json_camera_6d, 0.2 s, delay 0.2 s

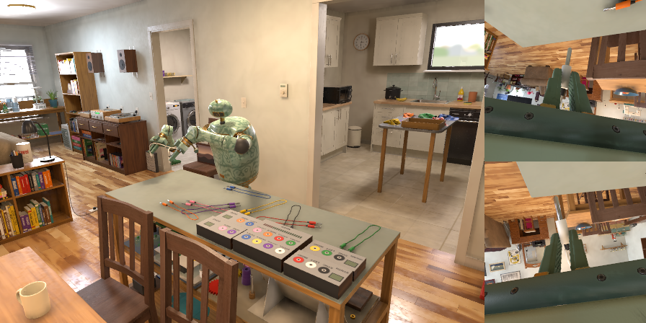R -615 -67 2222, -39 73 -56, 89 14 -44, 13. L -418 -15 1937, -67 74 3, 24 26 -94, 12. Base. Camera 758, -3 -96 -28
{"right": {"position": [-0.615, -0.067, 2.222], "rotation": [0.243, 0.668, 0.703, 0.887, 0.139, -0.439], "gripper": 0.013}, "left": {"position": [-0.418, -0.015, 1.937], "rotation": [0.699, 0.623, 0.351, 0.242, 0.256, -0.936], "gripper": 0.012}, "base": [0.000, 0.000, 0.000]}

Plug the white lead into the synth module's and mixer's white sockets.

{"right": {"position": [-0.668, -0.114, 2.280], "rotation": [0.387, 0.573, 0.723, 0.826, 0.133, -0.547], "gripper": 0.000}, "left": {"position": [-0.418, -0.015, 1.936], "rotation": [0.700, 0.622, 0.351, 0.242, 0.256, -0.936], "gripper": 0.000}, "base": [0.000, 0.000, 0.000]}
